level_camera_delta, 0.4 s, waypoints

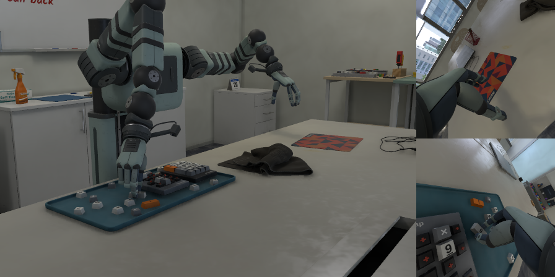R -162 317 945, -1 100 1, -14 1 -99, 4, tips 13 27 104, 13 51 105, 6 37 60, -9 34 53. L 276 206 1628, 0 100 -1, -73 1 68, 77, tips 12 6 104, 17 -82 106, 4 -85 105, -11 -85 102. Base. Camera 334, 0 20 98, 100 1 0

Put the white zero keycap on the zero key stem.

R500497500500500500496t500505499i501494498m500500496r500500497 L500500500500500500501t500500500i500497499m500500500r499500500 B500500500
